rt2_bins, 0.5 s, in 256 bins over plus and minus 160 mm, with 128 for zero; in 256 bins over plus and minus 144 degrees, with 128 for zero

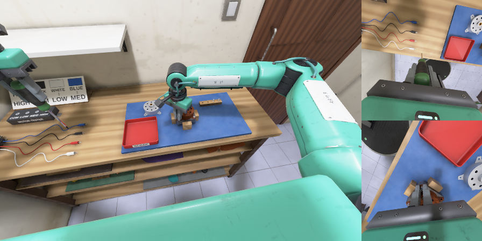R 534 -72 88, 0 0 -100, 70 71 0, 8. L 493 349 301, 0 0 -100, -2 -100 0, 29. Base. Head -10 50. Camera 131 -12 549, 63 -11 -77, -17 -98 0

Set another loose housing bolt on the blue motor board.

0 127 111 161 128 128 131 255 128 128 128 128 128 128 255 128 128 128 128 128
